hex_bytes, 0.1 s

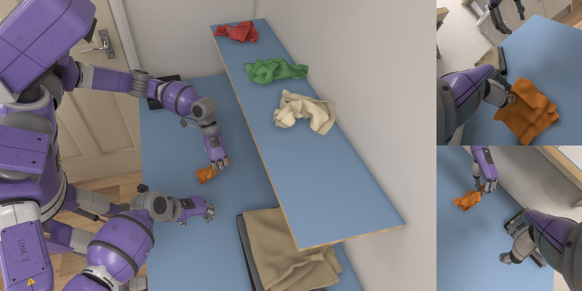R -96 793 387, 0 100 0, 87 0 49, 50, tips 15 14 124, 21 79 125, 4 79 125, -13 80 122. L -33 843 618, 7 100 4, -33 -2 94, 0, tips 19 -45 123, 22 -60 126, 4 -52 123, -13 -58 122. Base. Camera 1700, -2 76 65, 100 3 0

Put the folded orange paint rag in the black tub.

8008008008008008007AA80080080080080080080080080080080080081685B78D7F48087B7FFF800800800800800800800800800800800800800800800
